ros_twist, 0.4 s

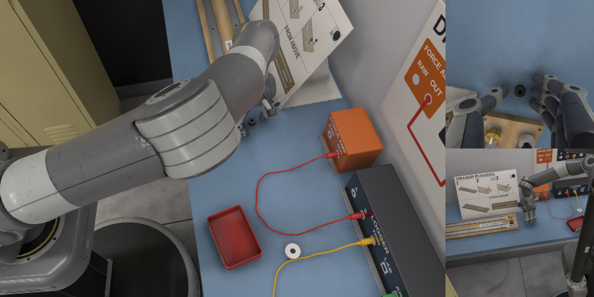R 532 331 24, 0 0 -100, -95 -32 0, 43, tips 0 -34 176, 30 32 178, 0 33 178, -30 31 178. Camera 450 -239 820, -1 52 -86, 100 -6 -5

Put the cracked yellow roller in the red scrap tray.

twist: {linear: {x: 0.000, y: 0.001, z: 0.024}, angular: {x: 0.00, y: 0.00, z: 0.00}}
gripper: {position: 0.045}
thumb: {thumb_x: 0.000, thumb_y: 0.000, thumb_z: 0.000}
index: {index_x: 0.000, index_y: 0.000, index_z: 0.000}
middle: {middle_x: 0.000, middle_y: 0.000, middle_z: 0.000}
ring: {ring_x: 0.000, ring_y: 0.000, ring_z: 0.000}
